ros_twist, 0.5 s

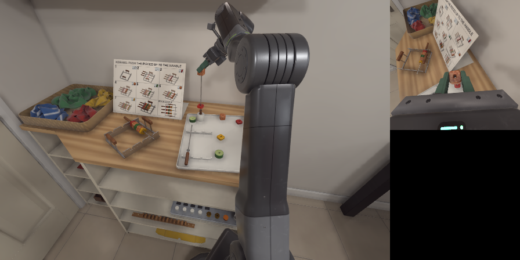R 503 518 412, -10 66 -74, 99 16 0, 28. Base. Head 40 39. Camera -103 56 673, 60 49 -63, 64 -77 0

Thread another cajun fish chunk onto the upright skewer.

twist: {linear: {x: 0.001, y: 0.001, z: -0.190}, angular: {x: 0.00, y: 0.00, z: 0.00}}
gripper: {position: 0.018}
cmd_vel: {linear: {x: 0.000, y: 0.000}, angular: {z: 0.000}}
head: {pan: 0.00, tilt: 0.00}
